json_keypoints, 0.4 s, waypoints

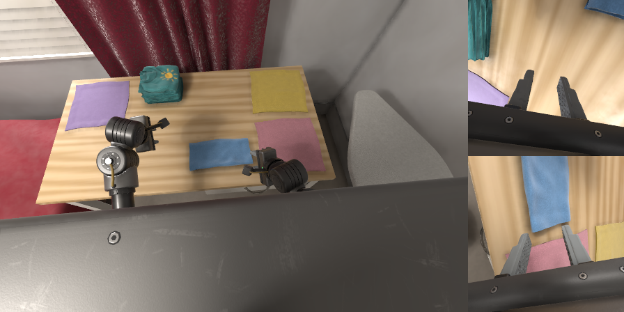R 380 -105 946, 57 27 -78, 79 11 61, 46. L 506 253 960, 46 0 -89, -89 -8 -45, 35. Base. Camera 109 -5 1617, 40 -4 -91, -9 -100 0
{"right": {"points": [312.5, -137.6, 1039.5, 354.4, -108.5, 926.0, 406.3, -101.5, 966.1]}, "left": {"points": [451.5, 253.5, 1066.5, 481.6, 250.5, 947.1, 530.8, 255.2, 972.2]}, "base": [0.0, 0.0, 0.000]}

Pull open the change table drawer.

{"right": {"points": [228.3, -154.5, 988.9, 281.5, -124.3, 880.5, 328.4, -115.8, 926.0]}, "left": {"points": [452.0, 259.3, 1066.5, 483.6, 256.9, 947.4, 532.4, 262.1, 973.2]}, "base": [0.1, 0.0, 0.000]}
